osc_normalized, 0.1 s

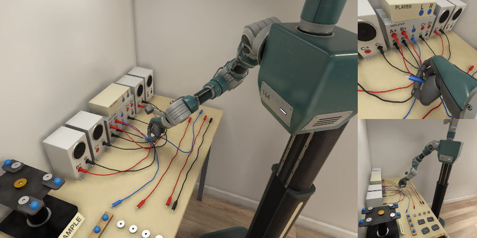R 379 -312 94, 39 14 -91, 7 -99 -12, 1, tips 17 34 106, 19 57 108, 7 44 64, -10 42 57, -22 42 52. Base. Camera 475 440 776, -22 -77 -60, -97 25 4

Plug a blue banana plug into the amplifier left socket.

[0.004, -0.097, 0.000, 0.016, 0.003, -0.105, 1.00, 0.000, 0.000, 0.000, 0.000, 0.000, 0.000, 0.000, 0.000, 0.000, 0.000, 0.000, 0.000, 0.000, 0.000, 0.000, 0.000, 0.000, 0.000]
